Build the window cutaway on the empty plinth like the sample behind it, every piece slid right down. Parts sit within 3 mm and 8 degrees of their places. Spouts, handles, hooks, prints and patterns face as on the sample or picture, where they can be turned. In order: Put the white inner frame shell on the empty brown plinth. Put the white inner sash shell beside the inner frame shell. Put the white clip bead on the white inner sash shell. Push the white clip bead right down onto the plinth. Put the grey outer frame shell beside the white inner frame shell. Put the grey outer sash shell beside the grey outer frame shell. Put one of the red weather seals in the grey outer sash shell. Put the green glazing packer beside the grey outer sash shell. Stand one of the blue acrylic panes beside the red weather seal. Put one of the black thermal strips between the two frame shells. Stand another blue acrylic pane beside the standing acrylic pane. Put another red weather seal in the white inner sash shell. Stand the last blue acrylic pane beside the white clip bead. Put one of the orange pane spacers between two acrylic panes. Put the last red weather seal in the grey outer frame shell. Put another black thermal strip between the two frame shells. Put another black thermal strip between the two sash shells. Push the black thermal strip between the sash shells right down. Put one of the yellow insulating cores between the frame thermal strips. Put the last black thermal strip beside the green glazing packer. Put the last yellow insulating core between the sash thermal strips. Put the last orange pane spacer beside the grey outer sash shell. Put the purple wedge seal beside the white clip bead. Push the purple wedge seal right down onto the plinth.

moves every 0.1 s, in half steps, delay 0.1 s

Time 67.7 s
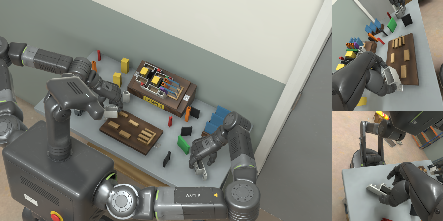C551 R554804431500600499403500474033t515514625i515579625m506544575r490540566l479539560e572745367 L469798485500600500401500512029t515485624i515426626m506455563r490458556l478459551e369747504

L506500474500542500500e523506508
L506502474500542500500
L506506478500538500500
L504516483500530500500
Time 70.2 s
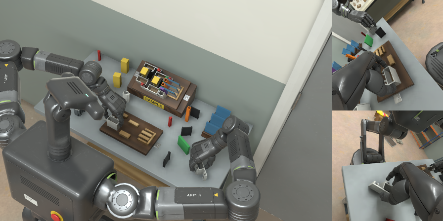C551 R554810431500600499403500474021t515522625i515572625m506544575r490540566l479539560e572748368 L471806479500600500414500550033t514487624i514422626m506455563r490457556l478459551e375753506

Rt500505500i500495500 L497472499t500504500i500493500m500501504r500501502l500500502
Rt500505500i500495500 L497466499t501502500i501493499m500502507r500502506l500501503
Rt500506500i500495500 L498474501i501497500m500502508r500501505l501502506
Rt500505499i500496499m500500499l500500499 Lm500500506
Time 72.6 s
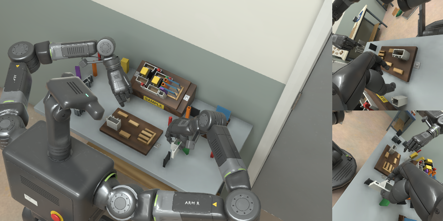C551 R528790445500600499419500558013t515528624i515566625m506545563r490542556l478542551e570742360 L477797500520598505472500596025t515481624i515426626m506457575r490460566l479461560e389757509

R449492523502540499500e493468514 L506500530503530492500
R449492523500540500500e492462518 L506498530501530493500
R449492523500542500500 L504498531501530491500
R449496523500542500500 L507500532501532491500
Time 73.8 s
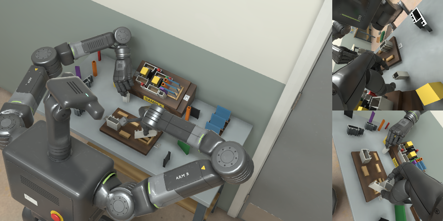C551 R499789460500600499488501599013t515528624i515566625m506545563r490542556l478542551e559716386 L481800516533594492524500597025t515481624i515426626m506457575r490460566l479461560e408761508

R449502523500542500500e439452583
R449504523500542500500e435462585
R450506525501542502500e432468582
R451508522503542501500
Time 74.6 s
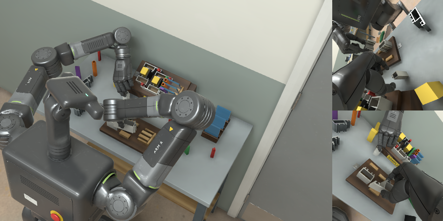C551 R481794469500600500542500591013t515528624i515566625m506545563r490542556l478542551e531705417 L481801516533594492524500597025t515481624i515426626m506457575r490460566l479461560e408761508

R485546506500518500500e458516550
R497542499500506500500e480514530
R500522496
hold
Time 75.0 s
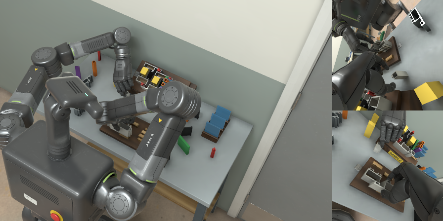C551 R479802470500600500550500587013t515528624i515566625m506545563r490542556l478542551e525707424 L481801516533594492524500597025t515481624i515426626m506457575r490460566l479461560e408761508

hold
hold
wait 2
R504498498
L502498495
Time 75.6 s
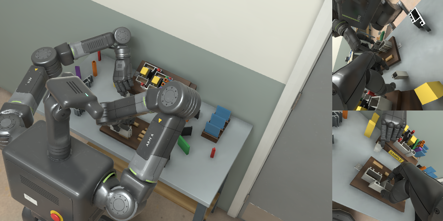C551 R479802470500600500550500587013t515528624i515566625m506545563r490542556l478542551e526707424 L481801516533594492524500597025t515481624i515426626m506457575r490460566l479461560e408761508

hold
R501498497
hold
hold
R501500497499504498500
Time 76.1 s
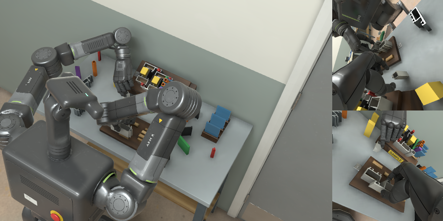C551 R479802470500600500550500587013t515528624i515566625m506545563r490542556l478542551e526707424 L481801515533594492524500597025t515481624i515426626m506457575r490460566l479461560e408761508

R501504497498506494500
R499508498498506494500e492510516
R499510498e502518516
R501516497e514528518
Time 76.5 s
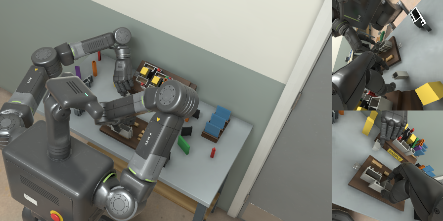C551 R479804470503600498552500585013t515528624i515567625m506545563r490542556l478542551e524709426 L481801515533594492524500597025t515481624i515426626m506457575r490460566l479461560e408761508

R501520497e514528518
hold
R501504497
L499496498
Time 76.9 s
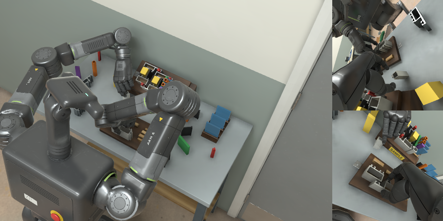C551 R479806470502600499552500585013t515528624i515567625m506545563r490542556l478542551e526712428 L481801515533594492524500597025t515481624i515426626m506457575r490460566l479461560e408761508

R501500497
hold
Rt501511497i501490497r500501500 L501504497t500494500i499506500
R498500496t500501500i500500501r500500499 L501516497t500488500i500512500e500502500
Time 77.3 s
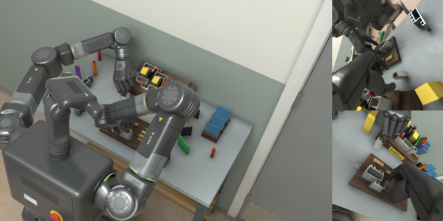C551 R479806470502600499552500585014t515528624i515567625m506545563r490542556l478542551e526712428 L481801516533594492524500597024t515480624i515427626m506457575r490460566l479461560e408761508

Rt500499500i500501500r500499500 L499526498t500488500i500513500
R500500494t500498500i500501500r500499500 L499528498t500490500i500507500
R500494494t500498500i500501499 L499522498t500496500i500505500
R498486496t500497500i500502500r500501500 Lt500501500i500503499
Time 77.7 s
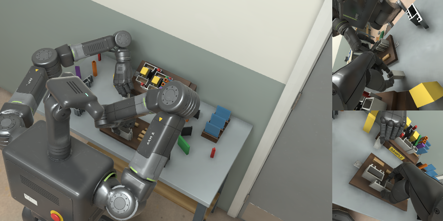C551 R479807470503600498552500585017t515526624i515570625m506545563r490541556l478542551e526712429 L481806516533594492524500597006t515469625i515438626m506457575r490460566l479461560e408763508

R499476498t500497500i500502500 Lt501495498i502511497m500500498r500500499l500499499
R501468497t500497500i500502500 Lt502487495i503516494m500500497r500500497l501500497
R501470497 Lt502482494i503516494m500500497
Rt500498500i501500500m500499503r500499502l500499502 Lt502481493i503517493m500500497r500500497l501500497
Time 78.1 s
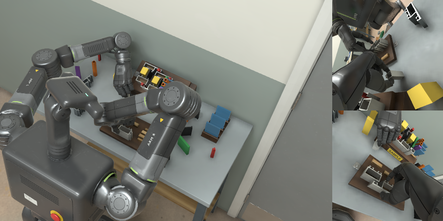C551 R479802470502600499552500585021t515523624i515572625m506545563r490542556l478542551e527710426 L481807516533594492524500597005t515469624i516441625m506456572r490460564l479461557e408763508

Ri500499500m500499506r500499503l500499503 Li503517493m500500497r500500497l501500497
Ri500499500r500499507l501498506 Lm500500497
Ri499500500m500500506r500499506l500499504 Lt502482494i502518493m500500497r500500497l500500498
R501494497i500501500m500500506l500500502 L500494496
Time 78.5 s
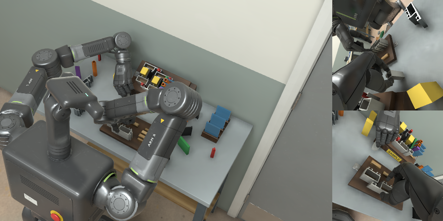C551 R479801470502600499552500585022t515521624i515572625m506544569r490540562l478540556e527710426 L481807516533594492524500597004t515468623i517441625m506456568r490460560l479461554e408763508

R507474497m500500502r500499503l500500502 L500482496500494500500m500500497r500499497l500499498
R521452498m500500502r500500502 L500468496500488500500
R552440500501500502500m500500502r500500502 L500462494500476500500m500500497r500499498l500499498
R582444501l501500501e571490421 L501466487500466500500
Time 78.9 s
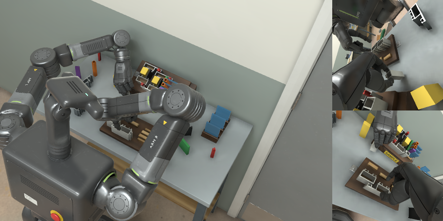C551 R483794470502600499552500585022t515521624i515573625m506544573r490540565l478540558e532707419 L481802515534594494516500599005t515468624i516441625m506456565r490459558l479460552e405762508

R607456502l501500501e583502412 L501472482498460501500
R616466502e583514412 L504474479498458501500m500499498r500499499l500499499
R622478502l500499501e582528415 L504478477500458500500
R622486502503500501500e574534416 L505480474499460498500
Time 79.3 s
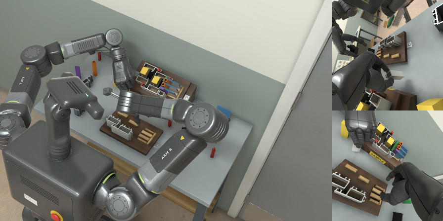C551 R505787471501600499552500585022t515521624i515573625m506544574r490540566l479539559e548709402 L482797512534594503489500599005t515468624i516441625m506455563r490459557l478459551e396760509

R622492502l500500501e564540420 L501482471499460498500r499498499l500499500
R620494503e555542428 L503482471499460498500
R618498503500500500500e547544435 L503486471500458500500
R614502503e544552443 L506486472500458500500
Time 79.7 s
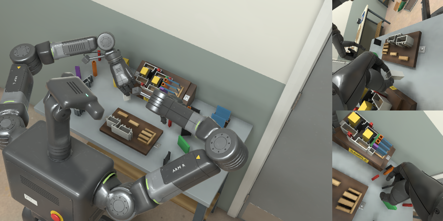C551 R529786472500600499552500585022t515521624i515573625m506544574r490540566l479539560e560717387 L482794507532594513462501592005t515468624i516441625m506455563r490457556l478458551e387758509

R596506502e538556456 L503488471498460501500e470480495
R572504501e526544470 L503488471497460499500e472476494
R539500499 L503488471499460498500
L503490471499458498500
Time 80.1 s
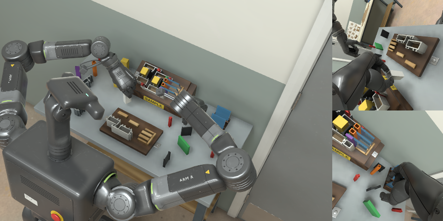C551 R545788472500600499552501585022t515521624i515573625m506544574r490540566l479539560e565726380 L484793502527594520438501578005t515468624i516441625m506455563r490457556l478458551e381754508

L503490471500458500500
L505492470500460500500
L504492468500460500500
R500498500 L504492468499458498500
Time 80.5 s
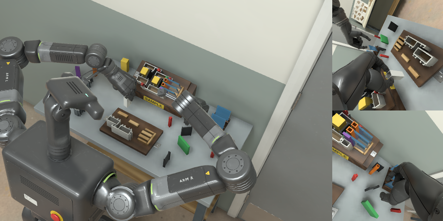C551 R545787472500600499552500585022t515521624i515573625m506544574r490540566l479539560e565726380 L484791497521594527419501558005t515468624i516441625m506455563r490457556l478458551e379748507

L504492468499458498500e508462494
L505492470499460498500e517464495
L507492469499460498500e524462495
L505494470499458498500
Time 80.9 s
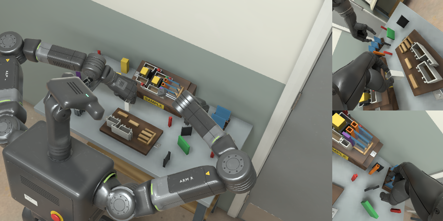C551 R545787472500600499552500585022t515521624i515573625m506544574r490540566l479539560e565726380 L485790491514594532406502534005t515468624i516441625m506455563r490457556l478458551e382741506

L504494468499458498500
L505498470498458501500
L508494471500458500500
L507494469500458500500
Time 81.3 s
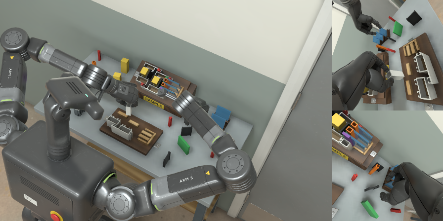C551 R545788472500600499552500585022t515521624i515573625m506544574r490540566l479539560e565726380 L486790485505594534400502507005t515468624i516441625m506455563r490457556l478458551e390736505

L505494470499458498500
L505494470499458498500e561474490
L504494472501458497500e567470483
L503496471502458499500e572468479
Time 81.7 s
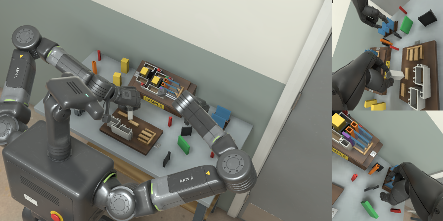C551 R545787472500600499552500585022t515521624i515573625m506544574r490540566l479539560e565726380 L487789480496594534402504478005t515468624i516441625m506455563r490457556l478458551e401731504

L505498470500458500500
L505498470500460500500
L505498470500460500500
L504496472502458499500
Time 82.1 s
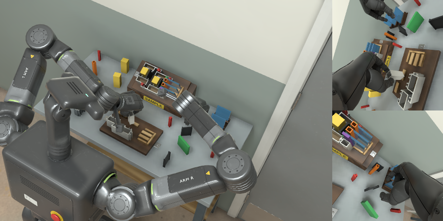C551 R545788472500600499552500585022t515521624i515573625m506544574r490540566l479539560e565726380 L488789474487594532412504452005t515468624i516441625m506455563r490457556l478458551e415727499

L504498472502458499500
L504498472499460498500e562486466
L503500471499460498500
L504500472500460500500
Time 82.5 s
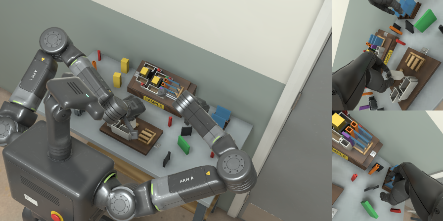C551 R545788472500600499552500585022t515521624i515573625m506544574r490540566l479539560e565726380 L489789469479594527429504430005t515468624i516441625m506455563r490457556l478458551e427724493

L504498472502460499500e556482458
L505502474502460499500e551484460
L502510478500466500500e543494467
L500518485500474500500e535512481
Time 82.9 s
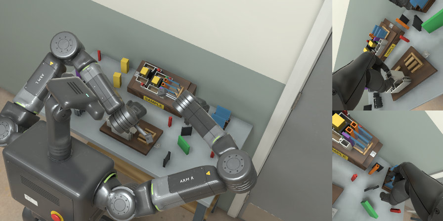C551 R545787472500600500552500585022t515521624i515573625m506544574r490540566l479539560e565726380 L490790463473594521450505414005t515468624i516441625m506455563r490457556l478458551e438722486

L500514494500486500500e521510489
hold
hold
hold
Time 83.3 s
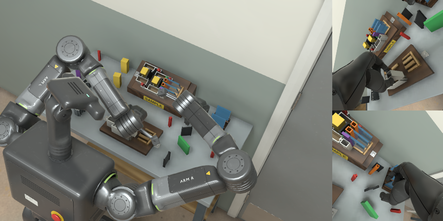C551 R545787472500600499552500585022t515521624i515573625m506544574r490540566l479539560e565726380 L491792463472594520455505411005t515468624i516441625m506455563r490457556l478458551e440723484

hold
R497498499 L497498499
hold
R494498500 L496498500
hold
L496498500
